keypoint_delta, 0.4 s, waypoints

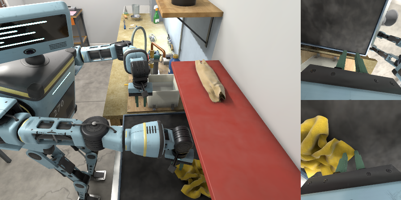R 121 733 372, 2 100 0, -97 2 22, 22. L -45 602 637, 0 100 -1, -100 0 -5, 26. Base. Camera 746, 0 67 74, 100 0 0

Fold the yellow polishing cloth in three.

R498504499493501503508500501 L500500500 B500500500
